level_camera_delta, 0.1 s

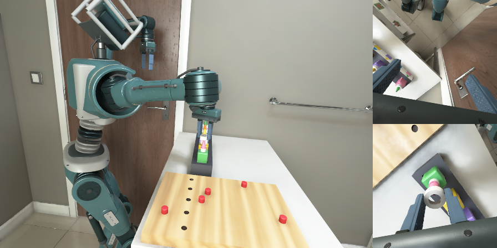R 97 303 831, 0 100 0, -86 0 52, 33. L -202 51 1130, 0 100 0, -47 0 88, 110. Base. Camera 479, 2 29 96, 100 -7 0

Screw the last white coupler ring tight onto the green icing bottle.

R501503499500498500493 L500500500 B500500500
